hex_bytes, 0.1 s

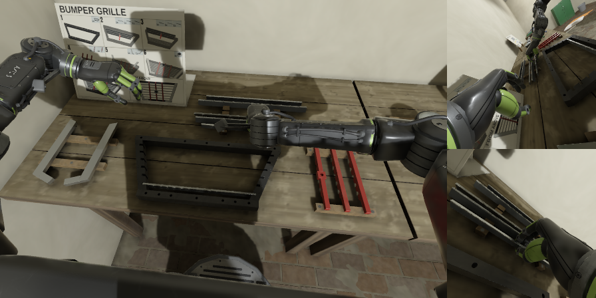R 93 520 442, 3 97 23, 9 -23 97, 0, tips 15 38 124, 25 52 125, 4 52 123, -10 40 63, -21 39 57. L -280 427 484, 42 91 2, -91 42 -6, 39, tips 15 -20 124, 24 -74 125, 7 -74 125, -10 -40 66, -22 -39 59. Base. Head 6 55. Camera 545, 0 82 57, 100 0 0

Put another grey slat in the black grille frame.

8038097D3800800800FFF80080080080080080080080080080080080080180D7E9800800800800800800982800800800800800800800800800800800800800800800800800800800800
